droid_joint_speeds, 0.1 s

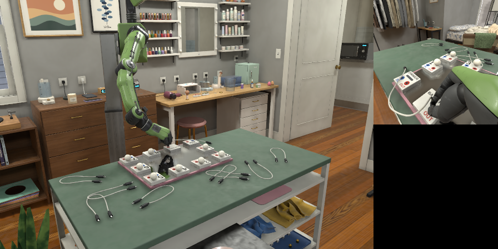R joints -40 56 34 53 105, 137 -637 895, 34 41 -84, 78 -63 0, 0, tips 16 36 124, 17 57 125, 7 45 63, -10 43 56. Torso joints 863. Base. Camera -98 -2019 1415, 23 93 -29, 97 -24 -2

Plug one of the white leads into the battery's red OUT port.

[0.03, -0.02, -0.01, -0.03, 0.00, 1.00, 0.000, 0.000, 0.000, 0.000, 0.000, 0.000, 0.000, 0.000, 0.000, 0.000, 0.000, 0.000, 0.000, 0.000, 0.000, 0.00]
